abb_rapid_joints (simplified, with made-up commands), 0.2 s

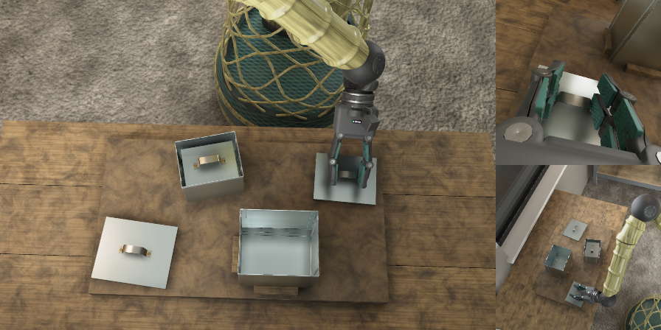R joints 123 -11 54 116 48 66 134, 624 274 75, 79 18 -59, 23 -97 0, 47. Torso joints 520. Camera 1066 220 1162, -34 -13 -93, -33 94 -1
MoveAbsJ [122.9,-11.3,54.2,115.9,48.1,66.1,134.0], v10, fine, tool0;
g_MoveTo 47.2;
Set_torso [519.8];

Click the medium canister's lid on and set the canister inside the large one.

MoveAbsJ [123.8,-10.3,54.6,116.5,48.4,65.7,133.3], v60, fine, tool0;
g_MoveTo 34.2;
